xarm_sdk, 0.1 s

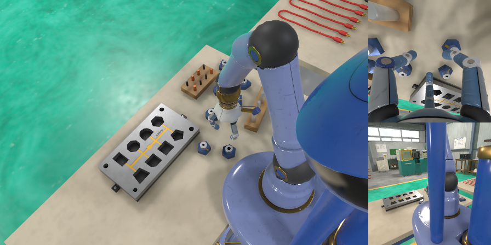R 337 -92 925, 0 0 -100, 0 100 0, 60, tips 0 -38 147, 33 19 147, -33 19 147. Base. Camera -38 428 1965, 41 -36 -84, -76 -64 -10
arm.set_servo_cartesian([337.2, -92.3, 925.4, 179.9, -0.3, -180.0])
arm.set_gripper_position(359)
arm.move_thumb(0.0, -38.3, 146.6)
arm.move_index(33.0, 18.7, 146.6)
arm.move_middle(-32.9, 18.6, 146.6)
base.move(0.0, 0.0, 0.0)

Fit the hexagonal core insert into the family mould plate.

arm.set_servo_cartesian([337.6, -92.4, 925.3, 179.9, -0.3, -179.9])
arm.set_gripper_position(361)
arm.move_thumb(0.0, -38.2, 146.6)
arm.move_index(32.9, 18.5, 146.9)
arm.move_middle(-32.9, 18.5, 146.9)
base.move(-8.7, 0.0, 0.1)
